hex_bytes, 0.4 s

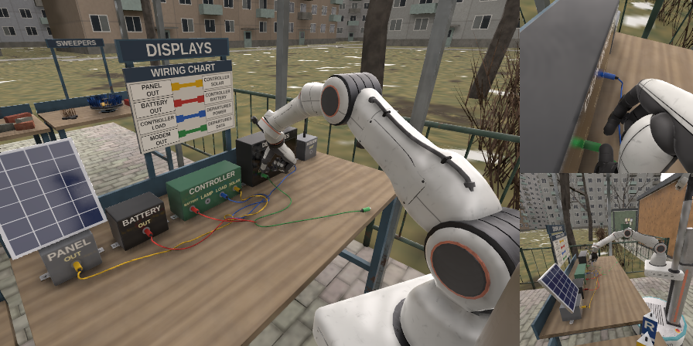R 36 530 1075, -38 91 17, 77 21 60, 5, tips 21 47 154, 26 85 157, 9 64 91, -14 60 81, -32 59 73. Base. Camera 594, 0 44 90, 100 1 0

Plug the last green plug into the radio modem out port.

4C48D65255C089AC46EEB80C7F68007FF8118008007EC8828027F886C8057F483F7FC7FE7FF
